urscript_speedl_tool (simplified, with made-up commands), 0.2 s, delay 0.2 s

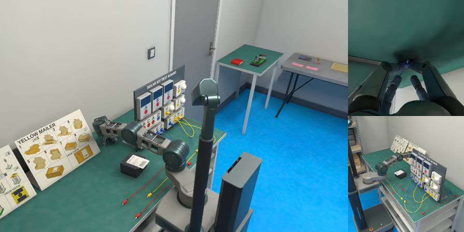R -353 1185 1590, 13 81 58, -56 -42 71, 29, tips 0 -18 160, 21 0 162, 0 30 158, -30 0 157. Base. Camera 1214, 2 53 85, 100 -4 0

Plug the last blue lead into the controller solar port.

speedl(in_tool([0.017, -0.109, -0.089, 0.05, -0.04, 0.08]), a=5)
rq_move(233)
set_thumb([0.000, 0.000, 0.000])
set_index([0.000, 0.000, 0.000])
set_middle([0.000, 0.000, 0.000])
set_ring([0.000, 0.000, 0.000])
set_base([0.000, 0.000, 0.00])
